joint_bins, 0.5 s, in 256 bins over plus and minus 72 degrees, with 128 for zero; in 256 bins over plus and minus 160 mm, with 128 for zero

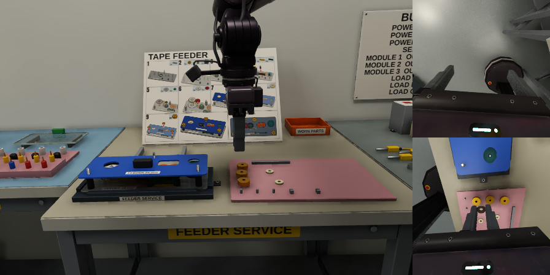R joints 53 56 -89 112 -68 -30 100, 331 -212 97, 0 0 -100, 64 -77 0, 16. L joints 73 58 -94 84 -71 -7 115, 485 355 159, 0 0 -100, 0 -100 0, 110. Torso joints 946. Base. Camera -14 278 307, 63 -71 -31, -76 -65 -4

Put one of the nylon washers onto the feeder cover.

144 87 125 90 119 139 136 0 128 129 128 129 128 128 129 255 127 128 128 128
